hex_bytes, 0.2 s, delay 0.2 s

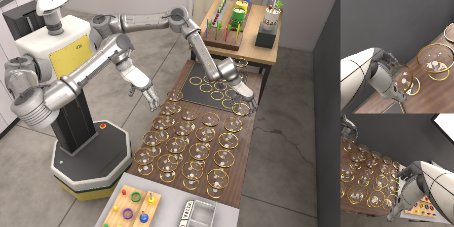R -106 720 775, 0 100 0, 82 0 -57, 104, tips 9 -10 133, 25 112 135, 7 113 135, -11 113 131. L 349 936 932, 0 100 0, -88 0 48, 79, tips 11 -3 134, 26 -97 136, 7 -98 135, -11 -44 67. Base. Camera 1043, 0 72 69, 100 0 0

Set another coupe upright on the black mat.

8047FB7FD8008008000008008008008008008008008008008008008005E48C079580380173A61C8008008008008008008008008008007F37F2800800800
